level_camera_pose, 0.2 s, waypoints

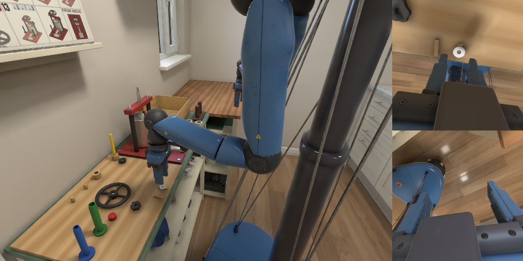R 266 414 1155, 0 100 0, 53 0 85, 94. L -120 484 561, 0 100 0, 23 0 97, 34. Base. Camera 557, 0 47 88, 100 -1 0
R567603539500600500553500585094 L470621390500600500523500597034 B500500500

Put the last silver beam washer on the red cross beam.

R566604540500600500553500585094 L469621391500600500523500597034
